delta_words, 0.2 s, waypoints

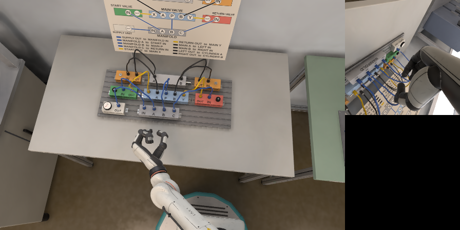R -77 1035 291, 28 20 94, -93 29 21, 8, tips 24 46 155, 25 88 157, 9 62 105, -14 57 94, -30 55 85. Base. Camera 1230, 0 95 32, 100 0 0

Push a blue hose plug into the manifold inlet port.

done
